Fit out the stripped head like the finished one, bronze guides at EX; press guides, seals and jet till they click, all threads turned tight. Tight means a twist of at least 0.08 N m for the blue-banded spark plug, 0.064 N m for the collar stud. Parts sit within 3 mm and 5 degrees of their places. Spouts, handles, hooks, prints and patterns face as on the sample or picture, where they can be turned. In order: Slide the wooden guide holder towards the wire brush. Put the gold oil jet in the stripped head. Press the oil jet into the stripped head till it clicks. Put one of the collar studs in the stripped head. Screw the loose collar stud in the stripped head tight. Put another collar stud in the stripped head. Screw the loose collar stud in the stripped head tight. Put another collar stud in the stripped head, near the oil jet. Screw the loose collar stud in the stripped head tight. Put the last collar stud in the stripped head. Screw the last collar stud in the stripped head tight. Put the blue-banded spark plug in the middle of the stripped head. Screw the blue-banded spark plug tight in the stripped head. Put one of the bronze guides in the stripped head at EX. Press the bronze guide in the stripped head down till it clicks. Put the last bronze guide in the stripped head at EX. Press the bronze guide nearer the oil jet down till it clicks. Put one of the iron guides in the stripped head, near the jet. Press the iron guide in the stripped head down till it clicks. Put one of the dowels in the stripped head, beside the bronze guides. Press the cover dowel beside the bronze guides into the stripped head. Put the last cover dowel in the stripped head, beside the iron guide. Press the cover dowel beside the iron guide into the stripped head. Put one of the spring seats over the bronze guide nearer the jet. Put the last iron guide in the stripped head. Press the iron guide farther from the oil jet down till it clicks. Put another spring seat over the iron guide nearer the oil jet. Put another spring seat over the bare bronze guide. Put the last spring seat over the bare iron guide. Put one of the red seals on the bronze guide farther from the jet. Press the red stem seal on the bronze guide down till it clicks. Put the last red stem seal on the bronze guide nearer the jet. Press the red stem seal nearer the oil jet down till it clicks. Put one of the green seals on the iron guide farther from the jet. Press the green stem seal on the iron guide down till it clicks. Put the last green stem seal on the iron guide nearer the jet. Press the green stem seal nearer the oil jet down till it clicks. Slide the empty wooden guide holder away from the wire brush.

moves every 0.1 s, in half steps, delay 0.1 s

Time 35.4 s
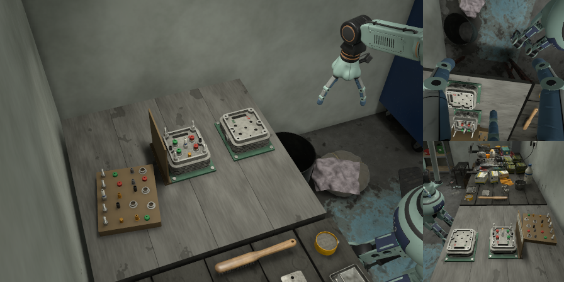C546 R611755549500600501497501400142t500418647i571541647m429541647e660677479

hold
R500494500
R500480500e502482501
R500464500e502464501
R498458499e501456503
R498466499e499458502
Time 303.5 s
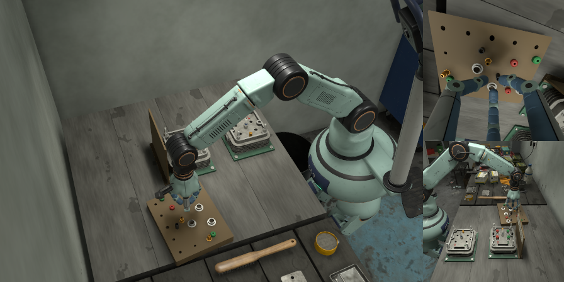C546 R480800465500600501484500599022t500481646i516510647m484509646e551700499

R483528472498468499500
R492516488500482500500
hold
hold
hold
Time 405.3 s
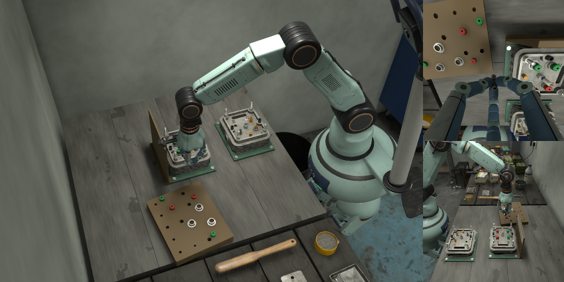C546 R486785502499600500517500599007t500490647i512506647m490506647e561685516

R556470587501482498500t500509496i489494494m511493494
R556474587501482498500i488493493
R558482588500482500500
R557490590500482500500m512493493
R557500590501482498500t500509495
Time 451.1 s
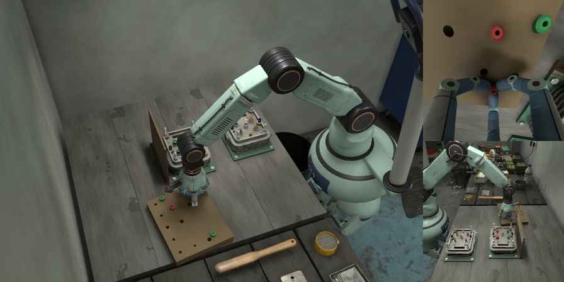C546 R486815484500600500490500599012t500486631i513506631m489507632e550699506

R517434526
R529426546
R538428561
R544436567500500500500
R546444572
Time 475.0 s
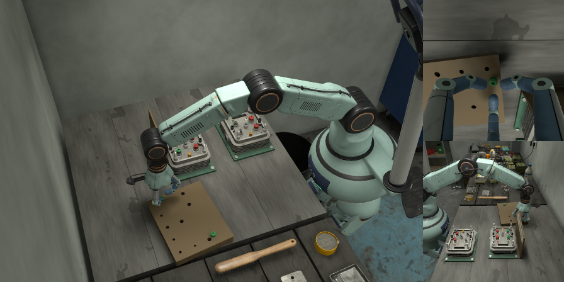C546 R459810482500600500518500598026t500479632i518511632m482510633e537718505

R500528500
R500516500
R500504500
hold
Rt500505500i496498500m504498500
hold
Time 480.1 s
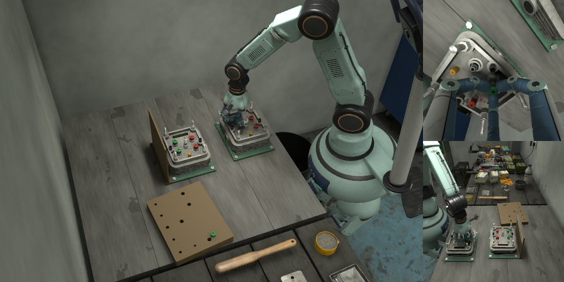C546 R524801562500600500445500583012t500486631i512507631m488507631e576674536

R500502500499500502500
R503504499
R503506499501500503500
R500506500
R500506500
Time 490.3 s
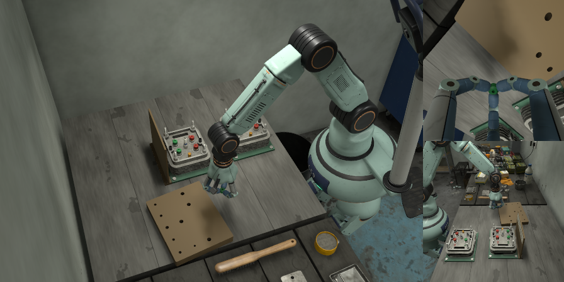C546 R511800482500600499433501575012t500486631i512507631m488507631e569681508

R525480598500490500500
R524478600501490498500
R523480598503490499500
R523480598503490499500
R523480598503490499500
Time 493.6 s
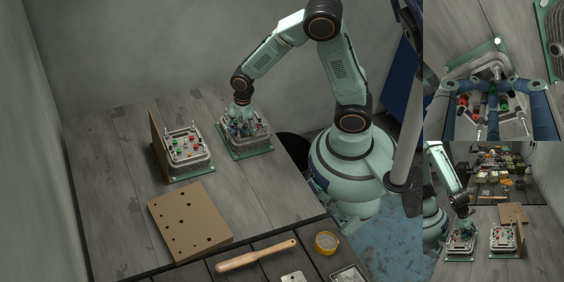C546 R528803551500600500419500559012t500486631i512507631m488506632e578673532

Rt500498500i502501500m498501500
Rt500497500i503502500m497501500
hold
Ri501501500
R500496500m499501500
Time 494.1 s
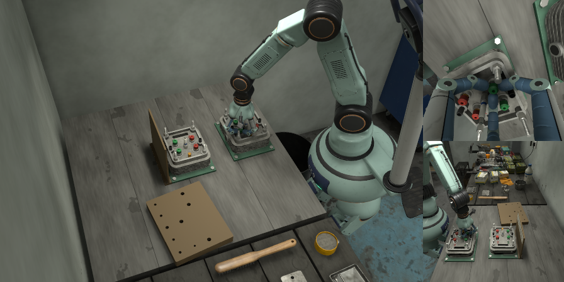C546 R528803551500600500419500559019t500482632i515509631m485508632e578673532

R500488500t500499501i501500501m499501501
R500482500
R498482499i501501501m499501501
R497488501
hold
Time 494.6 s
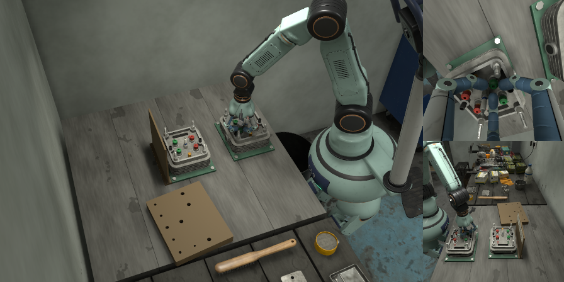C546 R528800551500600500419500559021t500481632i516509632m484509633e581672531

R500500500
Rt500505500i496497500m505498500
hold
Rt500505500m505497500
Rt500504500i496498500m505497500
Rt500504500i496498500m504497500
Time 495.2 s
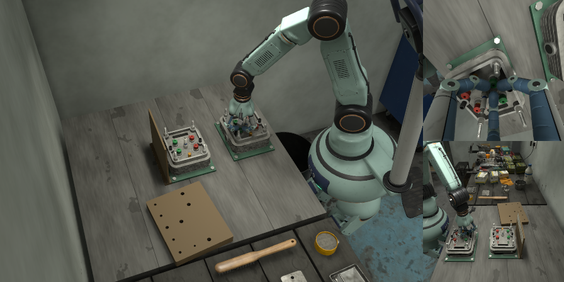C546 R528799551500600500419500559012t500486633i513507632m488507633e581672531

Rt500504500i496498500m505497500
Rt500504500i496498500m505497500
Rt500505500i496498500m505497500
Rt500505500i496498500
R500504500t500501499i499499499m502499498
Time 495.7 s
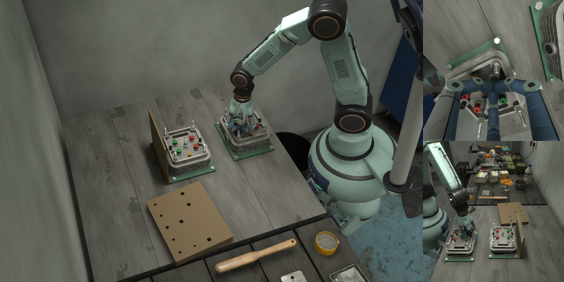C546 R528799551500600500419500559001t500491633i508505633m494504634e581672531

R500510500t500503498i496498497m505497496
R500514500i496497497
R500518500
R501522498t500505497i493496496m508495495
R501526498t500506497i492496495m509495495
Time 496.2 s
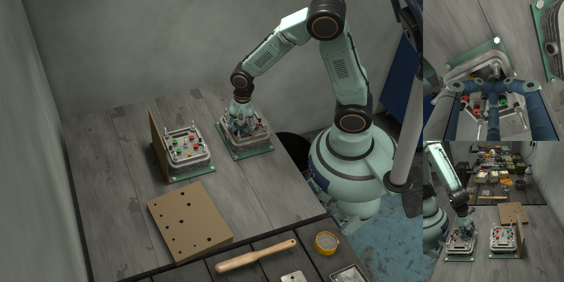C546 R528801551500600501419500559000t500493632i507504632m494503632e580672531

R501532498i491495495m510494495
R501534498t500507497i491495495m510494494
Ri491495496m511494495
Rt500507498m511493495
Ri490494495m512493494
Rt500508497
R499526497
R499500497
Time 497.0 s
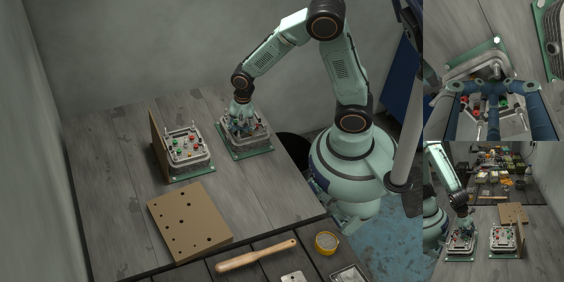C546 R528801551500600501419499559000t500494630i506504630m494504630e580672531

R499466497
R499432493i489494492m513492491
R500416485i489494492m512493491
R496438455500496500500t500499500i498499500m503498499
R491468425498490499500t500480510i516509509m484509509
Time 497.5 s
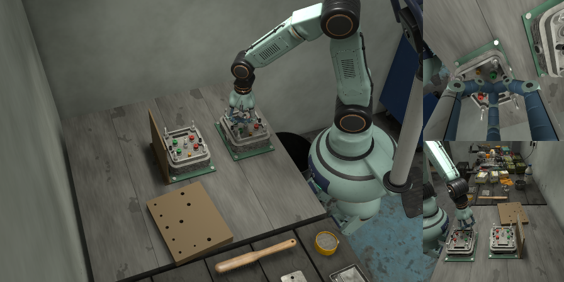C546 R528787548500600501419499559000t500493632i506503632m495503633e589669528

R489492405498486499500t500467513i529517513m470517512
R490506397500484500500t500469510i529517511m470518510
R489514392500482500500
R489518394498480499500
R488522396498480499500
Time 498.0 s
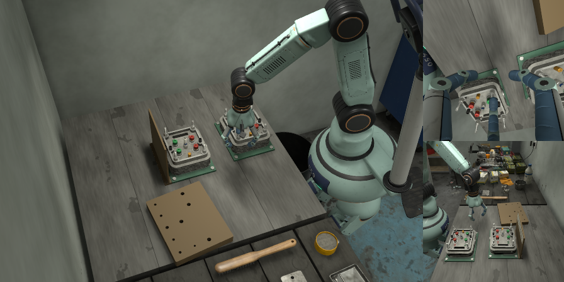C546 R525787521500600501411500546065t500459646i535520645m465520645e591668524

R488524396497482501500t500498500
R489524394497482501500
R489524394498482499500
R489526394498482499500
R488526396497480501500
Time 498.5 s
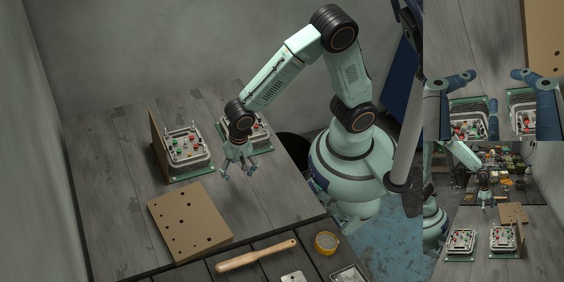C546 R522793492500600501405500530069t500457645i537521645m463522645e582672516

R488526396497480501500
R488526396498482499500
R487530398498482499500
R489532405497482501500
R492532428497488501500
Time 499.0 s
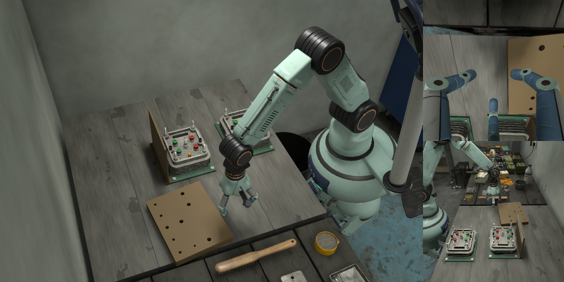C546 R518800464501600501401500513069t500457645i537521645m463522645e572680503

R496530455498494499500
R497518480
R498506495499500502500
hold
R501500503
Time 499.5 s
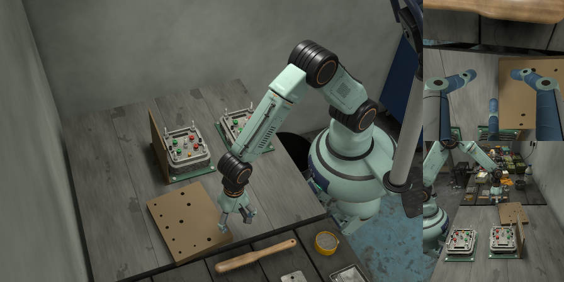C546 R517805455500600500400500509069t500457645i537521645m463522645e568686496

hold
Rt500489502i509506502m491505502
Rt500467500i529517500m471516500
Rt500447489i547527490m453527491
Rt500448482i548528482m451528482
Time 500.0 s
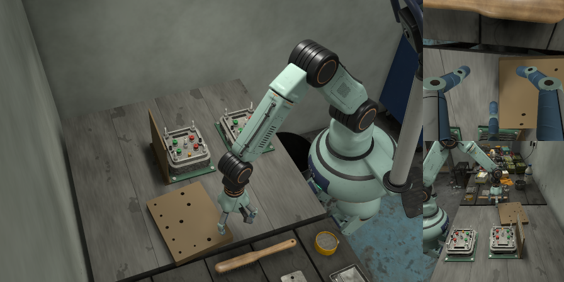C546 R517805455500600500400500509109t500436647i554531648m447531647e568686496

Rt500465482i533519482m466519482
hold
hold
hold
Rt500498497
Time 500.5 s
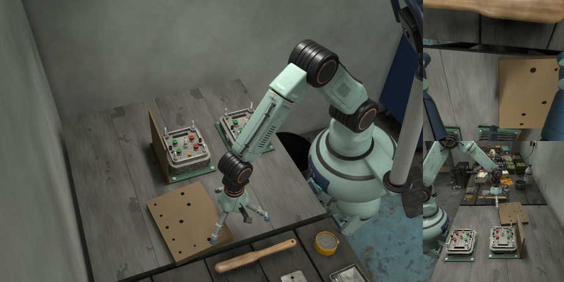C546 R517805455500600500400500509142t500392628i594554630m405554629e568686496

R500504500
R500524500
R497544501
R497554501
R499554502
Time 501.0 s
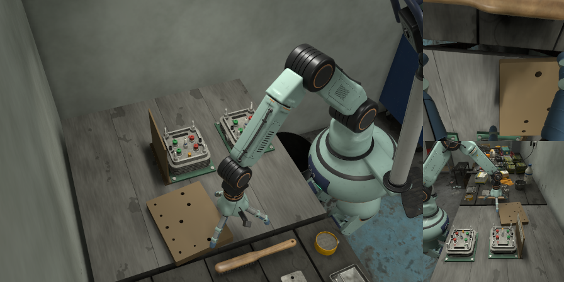C546 R517811455500600500400500509142t500391627i594554630m404555629e566688495

R502544501
R496530499
R480514492
R463504485
R451500478500504500500
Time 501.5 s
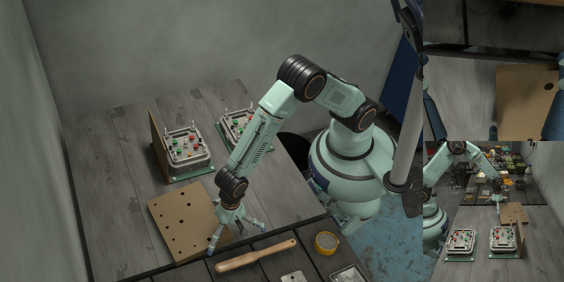C546 R514820454500600500400500509142t500391627i594554630m404553629e561694491

R440500472500508500500
R437500470500510500500i501501499
R436500472500510500500i501502499
R436500472500512500500i501503499m503504501
R436500472500512500500i500503499
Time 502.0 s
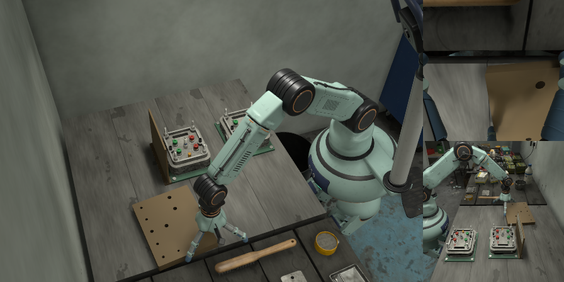C546 R499820447500600501402500519142t500391627i597554628m402552628e554703488

R436500472499512502500m504504501
R437500475499510502500i497502501m505504502
R435500474500510500500m506505502
R434500476500512500500i497501501
R435500489498510499500m506506502
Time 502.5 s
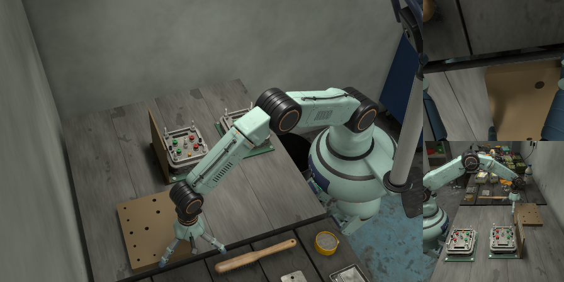C546 R482820440500600501405500532142t500391627i597556627m403554628e547717484

R438500510498506499500i497501501
R447500535
R460500553m506503502
R467502562500500500500i498505499
R472502564m504501502
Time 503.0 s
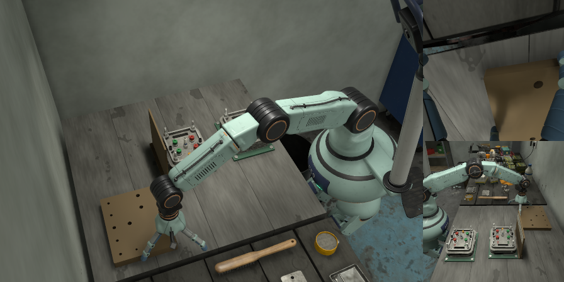C546 R469820447500600500406500535142t500391627i596552629m406558629e541728486

R474500565i498506499
R473500567i498506499
R473500567i498507498m500501499
R474500565m497498499
R478500556m497500499
